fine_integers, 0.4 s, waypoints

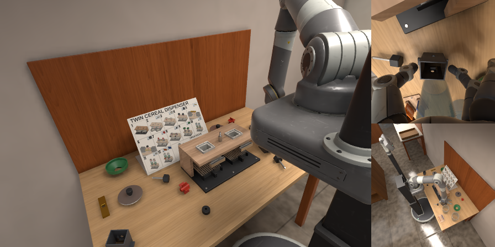R 384 -278 65, 0 0 -100, 93 -38 0, 75, tips 0 -50 175, 30 124 157, 0 48 178, -30 124 157. Base. Camera -135 524 678, 76 -44 -48, -54 -84 -8
38376,-27777,6527,-26050,-17558,-50,7499,0,-5002,17546,3034,12424,15718,0,4827,17778,-3034,12450,15723,0,0,0

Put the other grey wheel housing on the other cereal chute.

38376,-27777,6127,-26078,-17577,-65,6870,0,-4502,17546,3034,12361,15728,0,4327,17778,-3034,12405,15815,17,0,0
